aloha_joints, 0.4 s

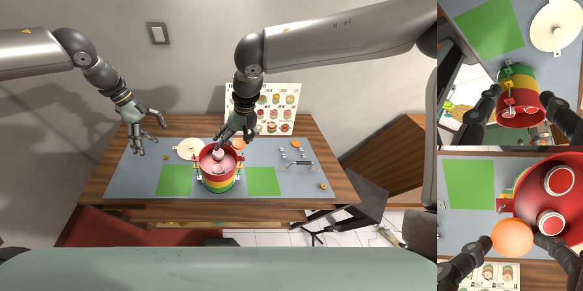R joints 121 20 -114 108 -71 24 80, 484 -78 270, -1 -3 -100, -10 99 -3, 47, tips 0 -30 145, 23 89 139, 0 34 146, -23 90 139. L joints 124 51 -125 103 -64 37 -61, 509 237 283, -10 -36 -93, 90 -42 6, 45, tips 0 44 145, 23 -92 137, 0 -18 157, -23 -92 137. Torso joints 800. Base. Head 0 52. Camera 130 1 700, 61 0 -79, 0 -100 0
[2.170, 0.888, -2.177, 1.802, -1.119, 0.639, -1.070, 0.36, 0.000, 0.044, 0.145, 0.023, -0.092, 0.137, 0.000, -0.018, 0.157, -0.023, -0.092, 0.137, 2.104, 0.346, -1.987, 1.886, -1.232, 0.411, 1.396, 0.37, 0.000, -0.030, 0.145, 0.023, 0.089, 0.139, 0.000, 0.034, 0.146, -0.023, 0.090, 0.139, 0.800, 0.000, 0.000, 0.000, -0.001, 0.907]

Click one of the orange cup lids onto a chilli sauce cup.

[2.169, 0.887, -2.175, 1.804, -1.118, 0.637, -1.066, 0.36, 0.000, 0.045, 0.145, 0.023, -0.092, 0.137, 0.000, -0.018, 0.157, -0.023, -0.092, 0.137, 1.977, 0.138, -1.951, 1.687, -1.227, 0.363, 1.654, 0.26, 0.000, -0.027, 0.144, 0.023, 0.089, 0.139, 0.000, 0.029, 0.146, -0.023, 0.089, 0.139, 0.801, 0.000, 0.000, 0.000, 0.001, 0.907]
